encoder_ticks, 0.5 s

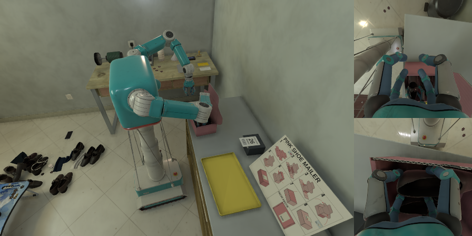R joints 68 19 -85 75 80 -83 22, 409 -76 890, -17 -14 -98, 66 72 -22, 58, tips 0 -35 122, 42 0 123, 0 37 123, -24 0 121. L joints 94 50 -110 110 90 -55 -61, 409 189 992, 1 0 -100, 73 68 0, 37, tips 0 25 123, 25 0 123, 0 -25 123, -25 0 123. Torso joints 582. Base. Camera 53 -998 1842, 14 73 -67, 97 -25 -6
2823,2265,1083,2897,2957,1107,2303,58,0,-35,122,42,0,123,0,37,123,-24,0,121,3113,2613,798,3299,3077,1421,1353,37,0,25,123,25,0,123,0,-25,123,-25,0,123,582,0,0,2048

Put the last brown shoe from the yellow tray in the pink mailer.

2803,2247,1073,2863,2940,1127,2288,60,0,-37,122,43,0,123,0,39,123,-25,0,121,3112,2613,798,3299,3077,1421,1352,37,0,26,123,25,0,124,0,-25,123,-26,0,123,582,0,0,2048
